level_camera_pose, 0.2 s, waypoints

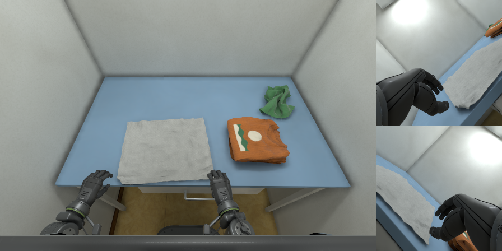R 83 622 196, -12 81 57, -17 -58 80, 24, tips 12 21 104, 17 58 105, 4 58 105, -11 58 102, -23 60 92. L -299 621 196, 12 81 57, -17 58 -80, 24, tips 13 -21 104, 18 -58 105, 4 -57 105, -11 -58 102, -23 -60 92. Base. Head 0 55. Camera 1500, 0 81 59, 100 0 0
R521655299488581557483442580024t500500500i500500500m500500500r500500500l500500500 L425655299512581557483558420024t500500500i500500500m500500500r500500500l500500500 B500500500 E500500

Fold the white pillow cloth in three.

R520656300488582556483442580024 L425656300512582556483558420024m500501500r500500501 B540518500
